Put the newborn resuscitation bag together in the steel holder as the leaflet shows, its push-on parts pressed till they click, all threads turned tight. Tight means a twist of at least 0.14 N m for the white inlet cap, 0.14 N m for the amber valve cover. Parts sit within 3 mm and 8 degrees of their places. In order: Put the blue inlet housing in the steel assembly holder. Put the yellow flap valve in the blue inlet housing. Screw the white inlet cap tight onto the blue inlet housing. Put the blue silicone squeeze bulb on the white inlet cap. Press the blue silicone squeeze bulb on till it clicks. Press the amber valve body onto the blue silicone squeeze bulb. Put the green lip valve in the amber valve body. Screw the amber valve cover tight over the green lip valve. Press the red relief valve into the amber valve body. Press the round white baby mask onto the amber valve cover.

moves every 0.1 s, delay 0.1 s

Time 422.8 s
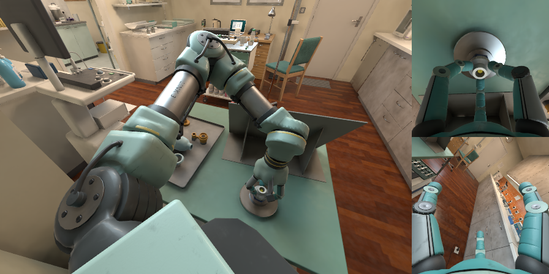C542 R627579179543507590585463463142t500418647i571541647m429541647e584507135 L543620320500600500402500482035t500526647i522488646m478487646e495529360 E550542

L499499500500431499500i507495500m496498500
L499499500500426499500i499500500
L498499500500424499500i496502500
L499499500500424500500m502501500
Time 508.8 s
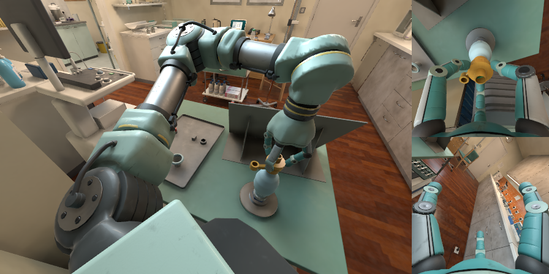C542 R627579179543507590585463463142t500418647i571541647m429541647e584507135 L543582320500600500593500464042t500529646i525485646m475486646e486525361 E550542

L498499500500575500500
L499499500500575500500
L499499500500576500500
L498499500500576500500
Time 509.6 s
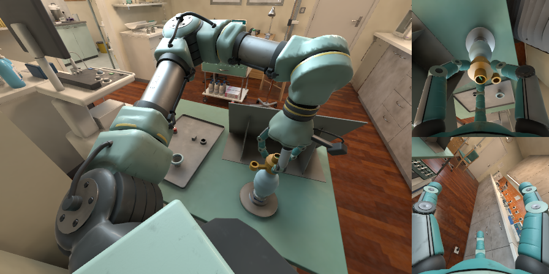C542 R627579179543507590585463463142t500418647i571541647m429541647e584507135 L543582320500600500456500410042t500529646i525486646m475486646e485520360 E550542

L499499500500575500500
L499499500500572500500
L499499500500553500500
hold
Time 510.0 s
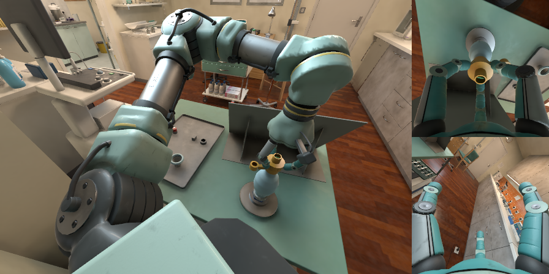C542 R627579179543507590585463463142t500418647i571541647m429541647e584507135 L543582320500600500405500469042t500529646i525486646m475486646e485519359 E550542

Lm515507494
hold
hold
hold
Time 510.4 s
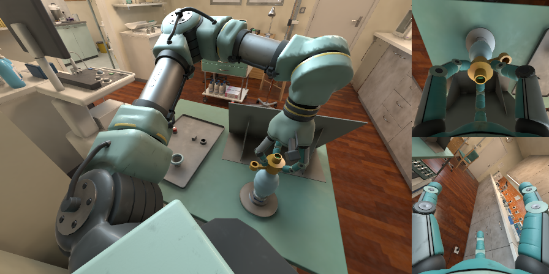C542 R627579179543507590585463463142t500418647i571541647m429541647e584507135 L543582320500600500401500486043t500530646i526485646m474486646e485518359 E550542

Lt500494499i493505498m507504498
Lt500501500i499500500m500501500
Lt500501500i501499500m499499500
Lt500502500i502499500m498498500
Lt500503500i503498500m497498500
Lt500503500i503498500m497498500
Li503498500
Lt500502500i503499500m497499500
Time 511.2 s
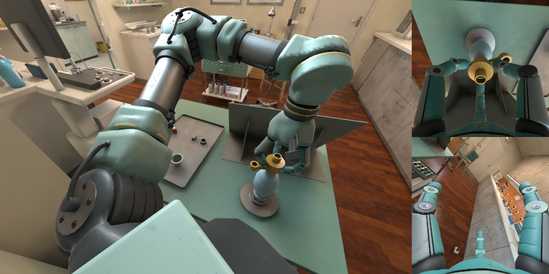C542 R627579179543507590585463463142t500418647i571541647m429541647e584507135 L543582320500600500401500486051t500534646i529483646m471483646e485518359 E550542

Lt500502500i502499500m498499500
hold
L498499500500489500500t500502500i502499500m498499500
L498498500500469500500
L498497500500450500500t500502500
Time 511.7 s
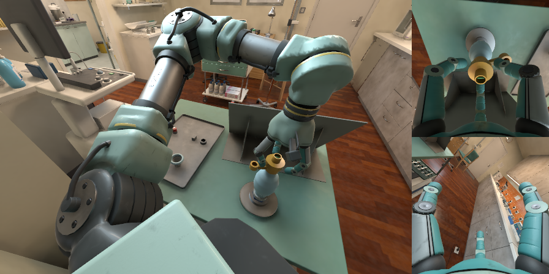C542 R627579179543507590585463463142t500418647i571541647m429541647e584507135 L543582320500600500402500481057t500537646i532482646m468482646e485518359 E550542

L499497500500438500500
L499497500500434500500
L498498500500432500500
L498498500500432499500e500503501
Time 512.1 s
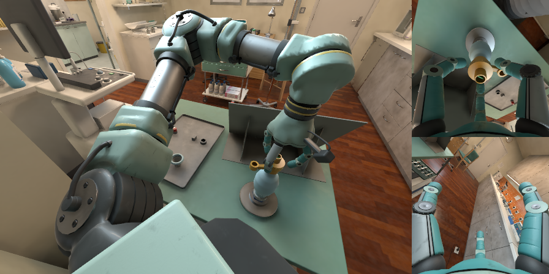C542 R627579179543507590585463463142t500418647i571541647m429541647e584507135 L543582320499600500433500426059t500538646i532481646m468482646e485520359 E550542

L498499501500432499500
L499499501500432500500
L499499500500432500500
L499499500500432500500
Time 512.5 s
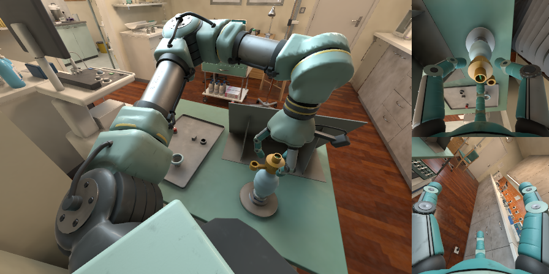C542 R627579179543507590585463463142t500418647i571541647m429541647e584507135 L543581320500600500502500400059t500538646i532481646m468482646e485521360 E550542

L499500500500432500500
L498500500500432500500
L498501500500431500500
L498501500500443500500
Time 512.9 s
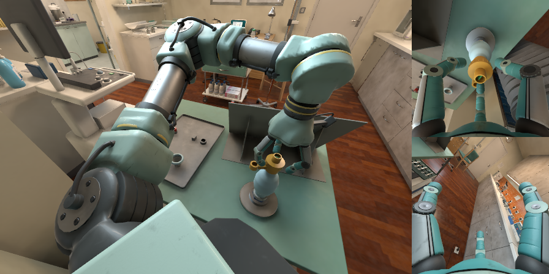C542 R627579179543507590585463463142t500418647i571541647m429541647e584507135 L543582320500600500569500428059t500538646i532481646m468482646e485523360 E550542

L498500500500463500500
hold
hold
hold
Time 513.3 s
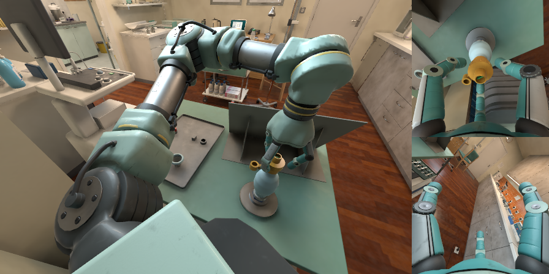C542 R627579179543507590585463463142t500418647i571541647m429541647e584507135 L543582320500600500592500462059t500538646i532481646m468482646e486525361 E550542

L499499500
Lt500497500i497502500m503501500
Lt500491500i496502500m504502500
Lt500496500
Lt500496500i496502500m504502500
Lt500497500i496502500m503502500
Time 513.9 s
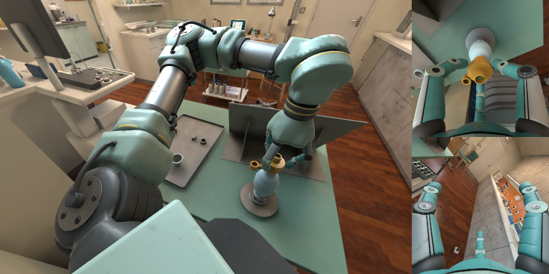C542 R627579179543507590585463463142t500418647i571541647m429541647e584507135 L543582320500600500593500462050t500532646i529483646m471483646e486525361 E550542

Lm503502500
Li497502499m503502499
Lt500493498i491505497m509505497
Lt500488496i485509494m515509494
Li485509494m515509494
L498499500500503499500t500489496
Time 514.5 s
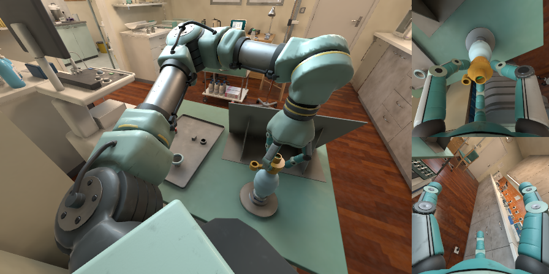C542 R627579179543507590585463463142t500418647i571541647m429541647e584507135 L543582320500600500592500462042t500529646i525485646m474485646e486525361 E550542

L498499500500520499500
L498499500500541500500
L498499500500558500500m515507494
L499499500500566500500
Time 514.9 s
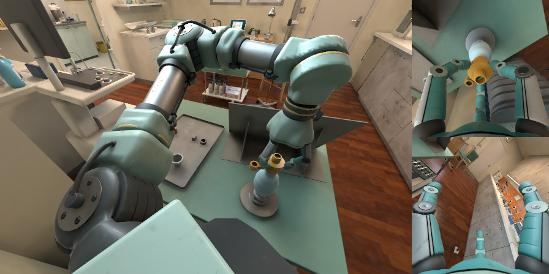C542 R627579179543507590585463463142t500418647i571541647m429541647e584507135 L543582320500600500580500441042t500529646i525486646m474486646e486524361 E550542

L499499500500568500500
L499499500500568500500
L498499500500568500500
L498499500500569499500
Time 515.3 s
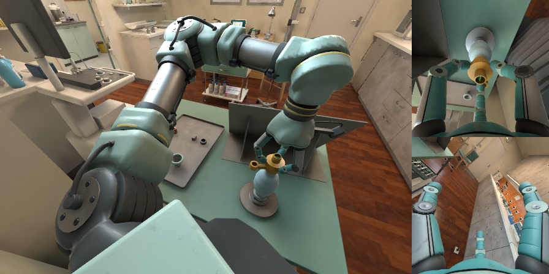C542 R627579179543507590585463463142t500418647i571541647m429541647e584507135 L543582320500600500520500402042t500529646i525485646m474486646e485522360 E550542

L498499500500569499500
L498499500500566500500i489511495m518504494
L499499500500549500500i491514495m520501494
Li494519495m518497495
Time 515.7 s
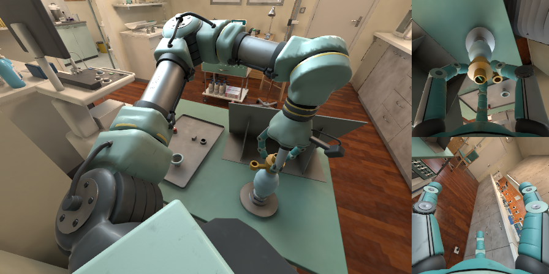C542 R627579179543507590585463463142t500418647i571541647m429541647e584507135 L543582320500600500450500414042t500529646i520479645m473491645e485521360 E550542

Li495521495m518496496
Lt500490497i496523495m515492497
Lt500491497i496522495m513491498
Li496521495m512491498
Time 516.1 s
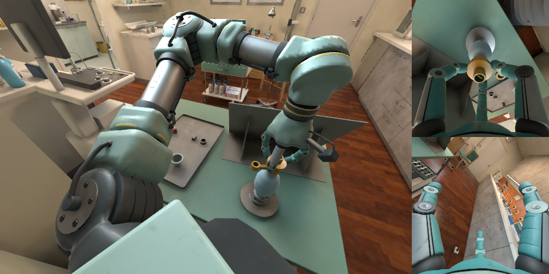C542 R627579179543507590585463463142t500418647i571541647m429541647e584507135 L543582320500600500437500422041t500530646i522479646m476491645e485520359 E550542

Lt500491496i496519495m508496498
Lt500489496m505501498
Lt500493498i497509498m502502499
Lt500499500i498498500m500502500
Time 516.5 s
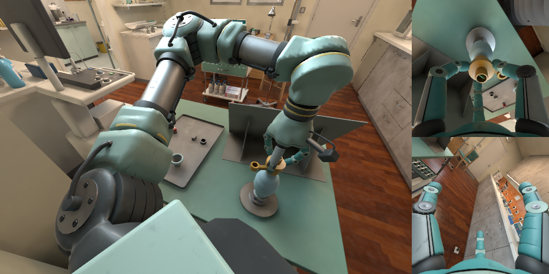C542 R627579179543507590585463463142t500418647i571541647m429541647e584507135 L543582320500600500437500423042t500532646i524484646m481482645e485520359 E550542

Lt500501500i500496500m499501500
Lt500502500i502496500m498500500
Lt500503500i503497500m497499500
Lt500504500i505498500m493498500
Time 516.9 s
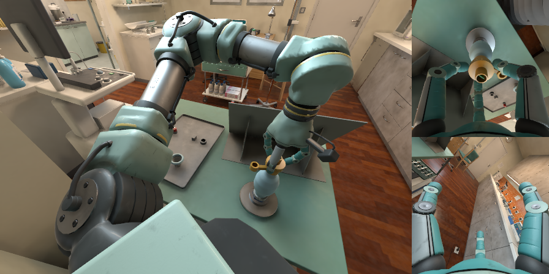C542 R627579179543507590585463463142t500418647i571541647m429541647e584507135 L543582320500600500436500423047t500534647i524480646m478482645e485520359 E550542

Li506500501m491499501
Lt500501500i505502501
Li504502501m495501501
hold
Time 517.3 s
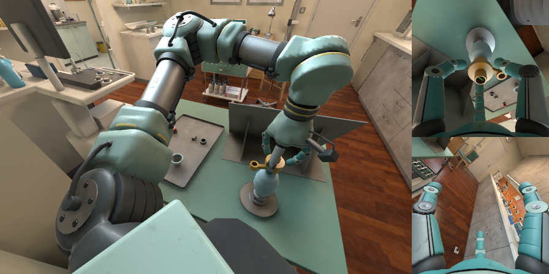C542 R627579179543507590585463463142t500418647i571541647m429541647e584507135 L543582320500600500436500423057t500537647i530480647m470481646e485520359 E550542

hold
L498499500
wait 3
L498483501
L495469504501496499500t500495500i496503500m503502500
L485460516504484497500t500488500i490507500m510506500
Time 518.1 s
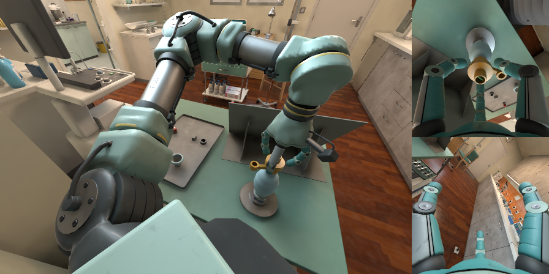C542 R627579179543507590585463463142t500418647i571541647m429541647e584507135 L543582320500600500436500423057t500537647i531481647m469482646e485520359 E550542

L472463529506470494500t500487500i489507500
L460471542508456490500t500498499i498502499m502501499
L452479550509449487500t500494498i492505497m507504498
L449487553508445486500t500498500i498501500m501500500
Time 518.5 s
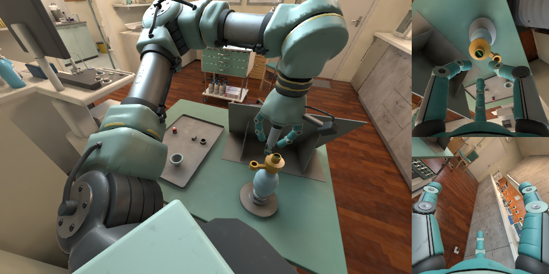C542 R627579179543507590585463463142t500418647i571541647m429541647e584507135 L537570327504600506457507410036t500526647i522487647m477487646e473515359 E550542

L448492554506444485500t500492498i492505497m507504498
L449499553504443485500t500490497i488506496m511506496
L449506553502444485500t500501501i501499501m501501501
L449514551500445486500t500500501i499500501m501501501
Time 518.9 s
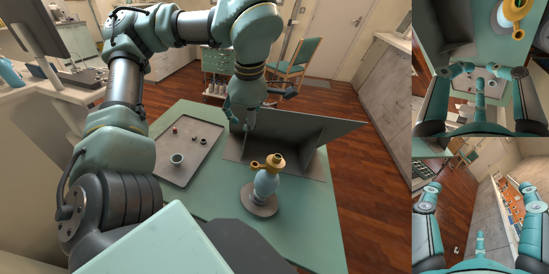C542 R627579179543507590585463463142t500418647i571541647m429541647e585507135 L522567345513597518519516403023t500519645i516491644m482489644e450520361 E550542

L449521550498446487500t500506502i507496503m495497503
L450528547497448489500t500503501
L451533546496449490500
L452536544496450491500
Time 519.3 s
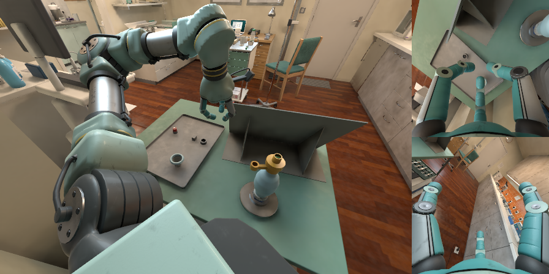C542 R627579179543507590585463463142t500418647i571541647m429541647e585507135 L506573361515596525572507431027t500522646i518489646m481489646e431533360 E550542

L453537544496451491500
L453537543496451491500
L453537544497451491500
L453537544498451491500
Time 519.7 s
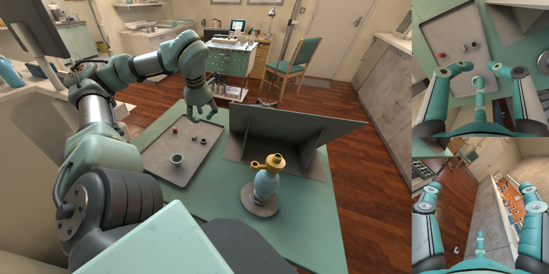C542 R627579179543507590585463463142t500418647i571541647m429541647e585507135 L492585376510596527598495479030t500523647i520488646m480488646e418547356 E550542

L453537544498451491500
L453537543499451490500
Re500500500 L453537543499451490500e483521486
L453537544500451490500
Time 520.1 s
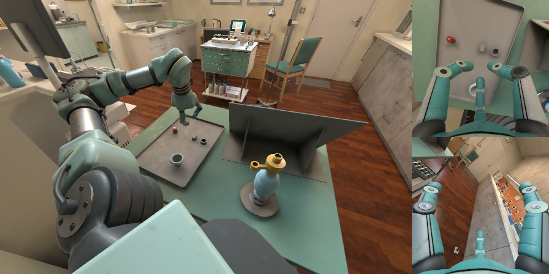C542 R627579179543507590585463463142t500418647i571541647m429541647e585507135 L477597390505596528593486533030t500523647i520488646m480488646e410555351 E550542

L454536543501452490500
L459532538501457492500
L466526530502465493500
L478516519501477496500
